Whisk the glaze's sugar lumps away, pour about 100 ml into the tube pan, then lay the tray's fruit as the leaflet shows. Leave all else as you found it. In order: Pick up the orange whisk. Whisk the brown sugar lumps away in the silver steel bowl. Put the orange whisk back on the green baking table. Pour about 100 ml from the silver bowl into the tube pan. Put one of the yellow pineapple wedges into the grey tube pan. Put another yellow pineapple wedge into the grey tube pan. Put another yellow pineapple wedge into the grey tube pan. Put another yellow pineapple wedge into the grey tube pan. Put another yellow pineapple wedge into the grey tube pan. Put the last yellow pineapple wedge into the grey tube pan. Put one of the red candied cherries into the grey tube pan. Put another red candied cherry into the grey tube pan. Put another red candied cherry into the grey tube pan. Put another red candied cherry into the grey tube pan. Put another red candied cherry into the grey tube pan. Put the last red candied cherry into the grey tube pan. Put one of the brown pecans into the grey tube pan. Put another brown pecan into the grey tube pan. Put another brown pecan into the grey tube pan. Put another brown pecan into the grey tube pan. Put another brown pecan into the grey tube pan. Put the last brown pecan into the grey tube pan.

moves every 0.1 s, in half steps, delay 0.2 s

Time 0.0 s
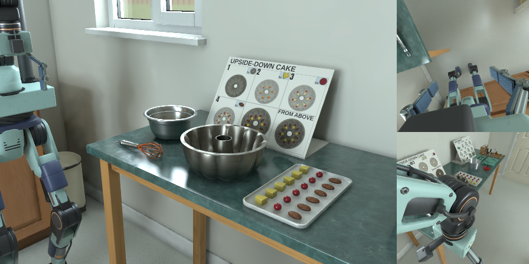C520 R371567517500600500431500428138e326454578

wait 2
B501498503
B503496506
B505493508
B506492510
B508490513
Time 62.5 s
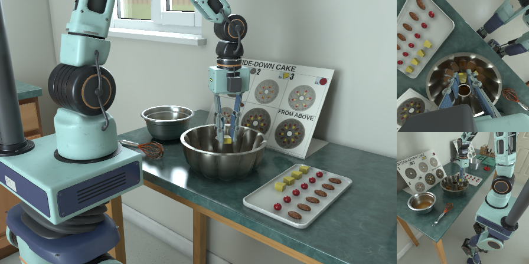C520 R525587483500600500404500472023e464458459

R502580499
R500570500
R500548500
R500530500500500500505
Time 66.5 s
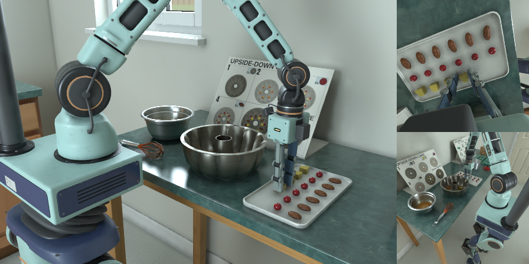C520 R561610461500600500428500430032e500477462

hold
hold
hold
hold
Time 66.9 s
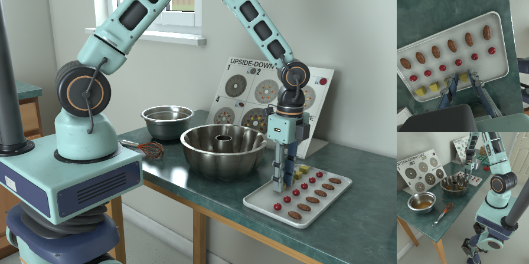C520 R561610461500600500428500430032e500477462

hold
hold
hold
R500486500
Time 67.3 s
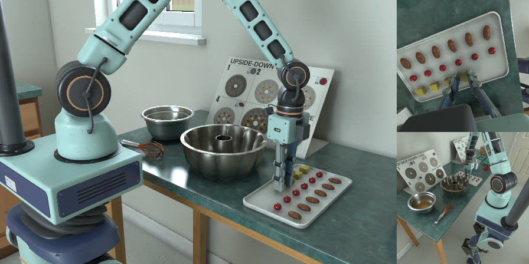C520 R561610461500600500428500430023e500477462

R500468500500498500500
R500438500500496500500
R497412503500496500500
R488400516500494500500
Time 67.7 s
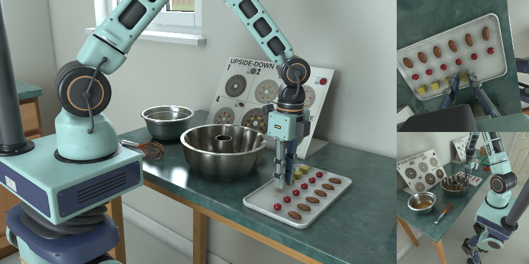C520 R561607461500600500429500430023e498475461

R476402532500492500500
R457426558500492500500
R442456579499492502500
R436476594499492502500
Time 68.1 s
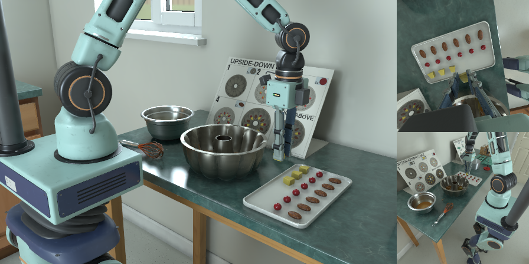C520 R558587465501600500432501426023e486466459

R436490594501494502500
R444504579501494502500
R456514563501494502500
R476526538
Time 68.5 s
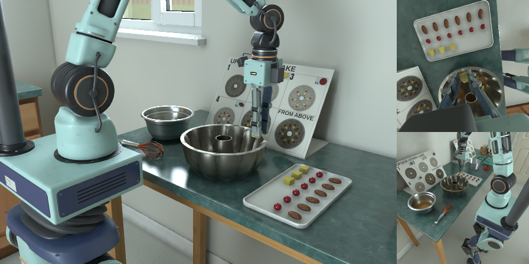C520 R545580483501600500436500423023e475462461

R488530516
R497520503
R500506500502498499500
hold
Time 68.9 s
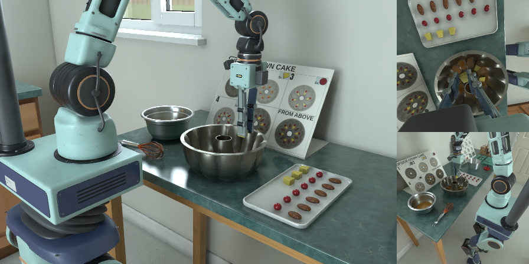C520 R539585492500600499438499421023e474462464

hold
R502512499
R502530501
R501558502500502500500
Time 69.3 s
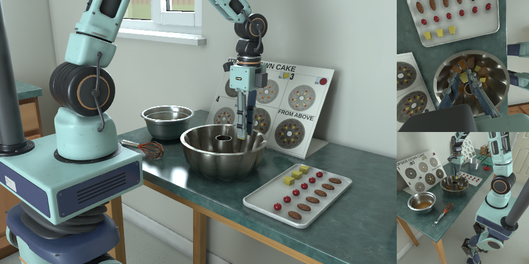C520 R538586492500600500439500421023e474462464

R501576502
R500580500
R500570500
R500548500
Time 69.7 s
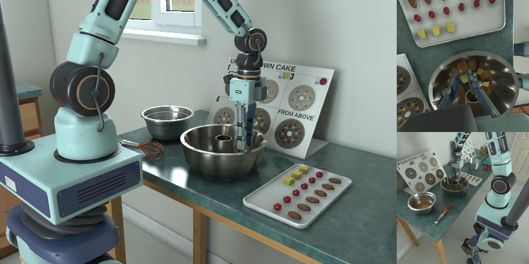C520 R539597492500600500438500421023e480466469

R500530500500500500505
R500514500
hold
hold
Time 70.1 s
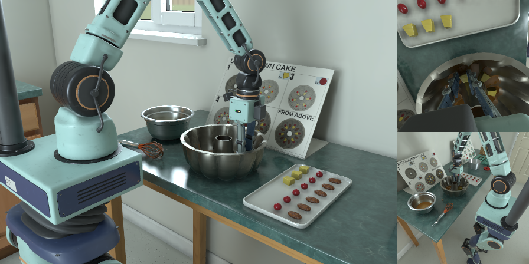C520 R539608492500600500438500421024e486471473

hold
hold
R502486499500502500500
R502464499500504500504
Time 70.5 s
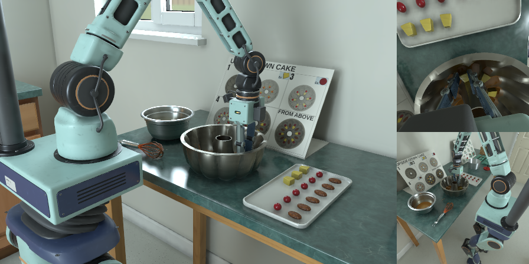C520 R539609492500600500438500421028e486471473

R500428500500506500500
R499402498500510500500
R512398490500514500500
R529414477500516500500
